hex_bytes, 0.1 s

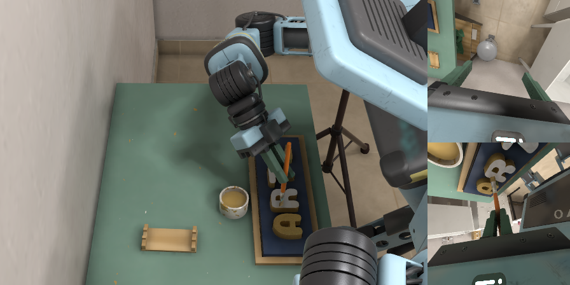R 157 884 735, 52 69 -51, 70 0 71, 9. L 124 686 275, 0 100 0, 2 0 -100, 110. Base. Camera 1016, 1 73 68, 100 -2 0

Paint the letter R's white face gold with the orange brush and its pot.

801844800800800800FFF800800800800800800000800800800
